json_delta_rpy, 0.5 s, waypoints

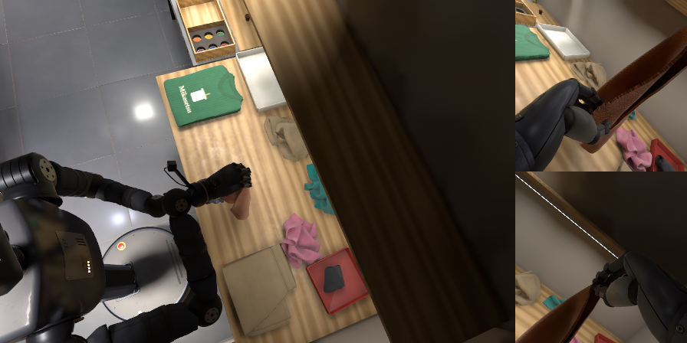R 596 61 1273, 57 8 -82, 81 11 57, 0, tips 17 48 122, 23 58 127, 4 52 125, -12 48 122, -28 55 108. L 527 67 1070, 72 -56 -41, -57 -82 10, 18, tips 16 -33 123, 21 -65 125, 4 -68 125, -13 -67 122, -28 -70 110. Base. Camera 477 -191 2136, 18 27 -95, 92 -38 7

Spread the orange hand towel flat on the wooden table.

{"right": {"position": {"x": -0.1, "y": 0.2, "z": 0.2}, "rotation": {"roll": -0.1, "pitch": -0.3, "yaw": 0.1}, "thumb": {"thumb_x": -0.4, "thumb_y": 12.3, "thumb_z": -5.4}, "index": {"index_x": -2.7, "index_y": -15.8, "index_z": -5.3}, "middle": {"middle_x": 0.8, "middle_y": -5.1, "middle_z": -3.0}, "ring": {"ring_x": 0.0, "ring_y": -0.1, "ring_z": 0.0}, "little": {"little_x": -0.1, "little_y": 0.0, "little_z": 0.0}}, "left": {"position": {"x": -0.3, "y": -0.1, "z": 0.3}, "rotation": {"roll": 0.3, "pitch": -0.3, "yaw": -0.1}, "grip": 0.22, "thumb": {"thumb_x": -0.4, "thumb_y": 4.5, "thumb_z": 2.0}, "index": {"index_x": 0.0, "index_y": -0.1, "index_z": 1.0}, "middle": {"middle_x": 0.0, "middle_y": 2.3, "middle_z": 0.9}, "ring": {"ring_x": 0.0, "ring_y": 2.3, "ring_z": 0.0}, "little": {"little_x": 0.9, "little_y": 3.0, "little_z": 0.0}}, "base": {"forward": 0.1, "left": 0.0, "turn_left": 0.0}}
